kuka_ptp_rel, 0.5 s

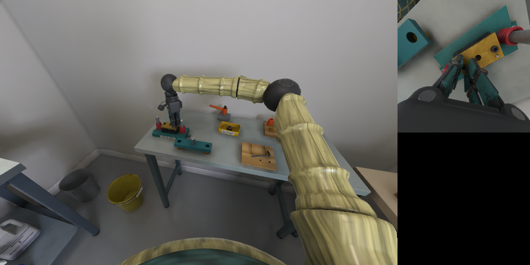R joints 105 18 80 84 104 86 -48, 806 63 942, 1 0 -100, 93 36 1, 14. Torso joints 524. Camera 136 -9 1385, 78 -8 -62, -10 -99 0

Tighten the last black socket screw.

PTP_REL {A1 -2.07, A2 0.18, A3 2.93, A4 -0.28, A5 -1.87, A6 2.05, A7 -54.68}
